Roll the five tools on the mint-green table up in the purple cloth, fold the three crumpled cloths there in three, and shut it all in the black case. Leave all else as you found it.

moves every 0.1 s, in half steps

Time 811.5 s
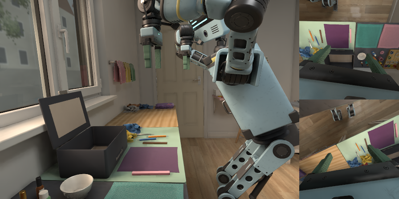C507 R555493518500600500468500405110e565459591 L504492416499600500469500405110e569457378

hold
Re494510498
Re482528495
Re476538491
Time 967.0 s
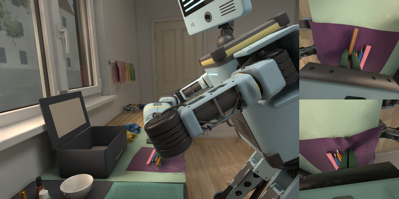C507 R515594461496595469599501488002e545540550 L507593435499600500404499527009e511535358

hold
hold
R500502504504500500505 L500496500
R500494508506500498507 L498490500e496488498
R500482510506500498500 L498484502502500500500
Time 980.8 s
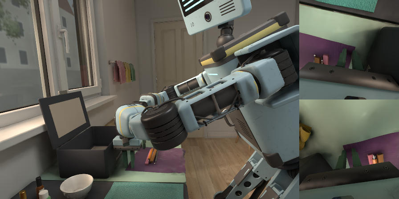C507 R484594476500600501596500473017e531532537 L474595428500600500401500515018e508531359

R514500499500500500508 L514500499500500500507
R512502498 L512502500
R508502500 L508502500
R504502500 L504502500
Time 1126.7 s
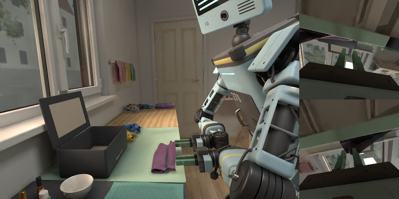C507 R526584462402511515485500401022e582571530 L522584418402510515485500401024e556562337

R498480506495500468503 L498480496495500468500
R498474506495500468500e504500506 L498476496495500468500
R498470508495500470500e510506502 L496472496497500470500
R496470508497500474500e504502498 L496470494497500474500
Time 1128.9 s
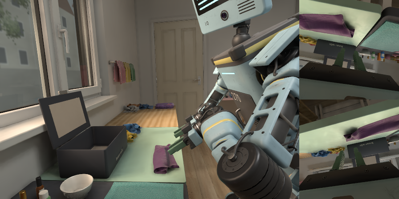C507 R527576470417555508490500400034e585568538 L515572414421559516480500402027e547549330

R486494495503476478500 L482490495495510482500
R482490495503476478504e467470521 L482490493495510482500
R478486495501476476500e463466521 L482488493495510482500
R476484493501476476503e465466517 L482488493493510482503
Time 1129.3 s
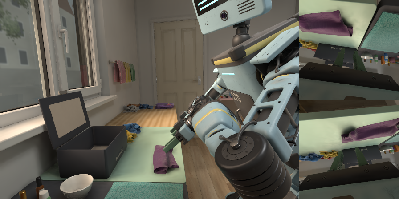C507 R523574469427568495509502400041e579562543 L511569413431570519472499404027e545542326

R476486493503476476500e466466513 L482488493493510482500
R476488491503474476504e466466511 L482488493495510482500
R480492491501474476500e468470509 L486490495495510482500
R484496491501476478503 L488492494495510482500
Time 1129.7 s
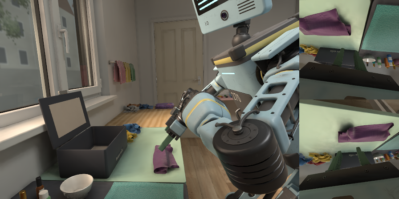C507 R518571467442580484527501404048e572555545 L507567412443579521465499406030e542535324

R488498490505474482500 L488492494495508486500
R488500490512472488500 L488492494496508492500
R488502490514470489500 L490492496498508494500
R490504488514470489505 L490492496498506494500
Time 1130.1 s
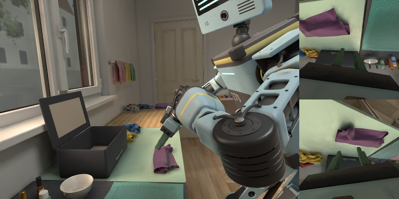C507 R516571465454586480547504412053e566550545 L505565411449583522460500409030e541531322

R489504486514470489500 L490494496496506494500
R489504486514472489503 L490494496496506494500
R487504484514472489500 L490494496498508492500
R489506484514472489500 L490494496498508492500e494482498
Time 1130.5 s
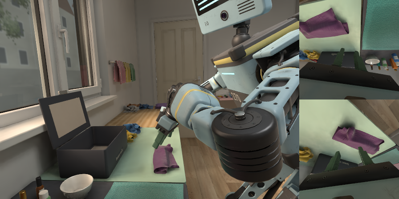C507 R513572462465592480565508425056e560546542 L503564410455586522455500411030e540529322

R489506482514470487500 L490494496496506494500e492482500
R489506482514470487505 L492494496496506494500
R489506480512472490500 L492494496496506494500
R491508478512472490503 L492494496496506494500
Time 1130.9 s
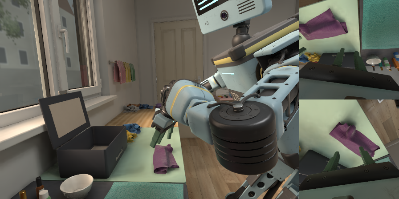C507 R511574458478596483581508442064e553542537 L501563409460589522451499413030e539526322

R491510476514470489500 L492496498498508494500
R491510476514470489503 L494496498498508492500
R491512476514472489500 L494496498496506492500
R493514474514472489500 L496496498496506494500
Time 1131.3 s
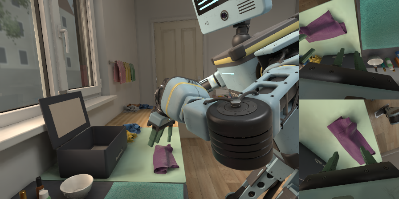C507 R509576452489599489592506462067e547539528 L499562409466591521446499416030e537524323

R493516474514472491500 L496498498496508494500
R495516474514472491504 L496498498498508494500
R495514476512474492500 L498498500498506494500
R495514478510478492500 L500500500498504494500
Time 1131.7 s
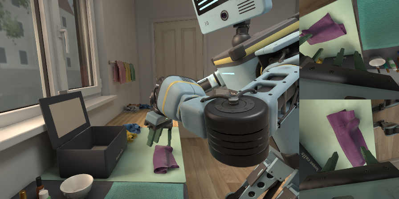C507 R508579447497600497598502481071e542537519 L499562408471593521442500419030e537523324

R497512484508484494500 L500500500498504496500
R500508490504490496500 L500500498498502498500
R500504494502494498500
hold
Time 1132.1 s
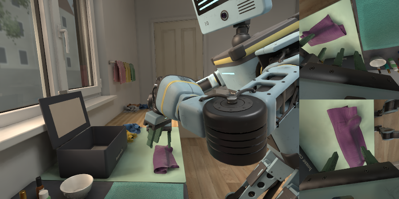C507 R508581445500600500599500488071e541536514 L499562408472594520441500419030e536523324

hold
hold
R498506500500500500504
R498512500500500500509
R496520500
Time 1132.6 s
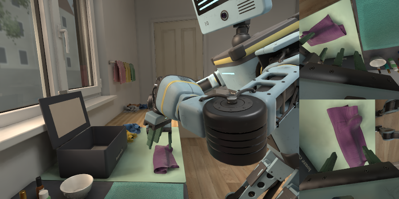C507 R507583445500600500599500488080e541536514 L499562408472594520441500419030e536523324

R496524502500500502504
R498526502
R498528500
R498528500
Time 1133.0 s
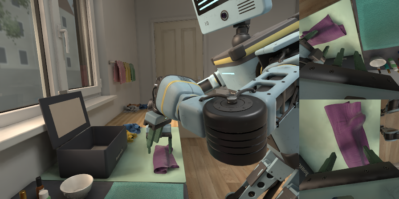C507 R507588445499600500599501488084e542539514 L499562408472594520441500419030e536523324

R500526500
R500522500
R500520500e500502500
R500514500
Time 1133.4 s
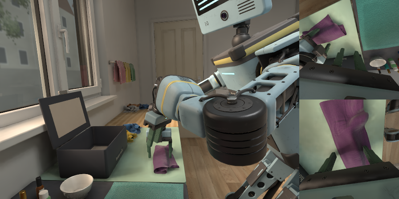C507 R507593445499600500599501488084e543540514 L499562408472594520441500419030e536523324

R500508500
hold
hold
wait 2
R500500500500500500491
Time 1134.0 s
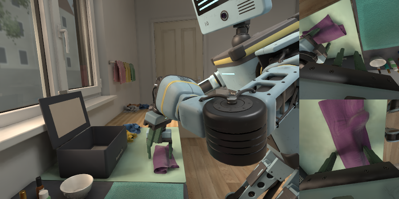C507 R507594445499600500599501488083e543540514 L499562408472594520441500419030e536523324

R498500500500500500482
hold
R498500500500500498490
hold
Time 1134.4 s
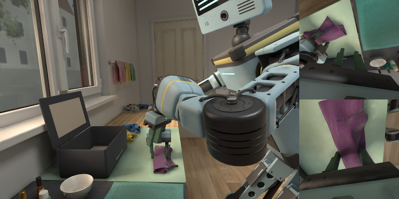C507 R506594445500600500599500488056e543540514 L499562408472594520441500419030e536523324

hold
hold
R500502500
hold
R500500500500500500497
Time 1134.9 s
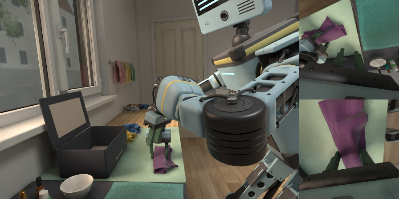C507 R506594445500600500599500488056e543540513 L499562408472594520441500419030e536523324

R500500500500500500509
R500500500500500500497
hold
R500500500500500500497
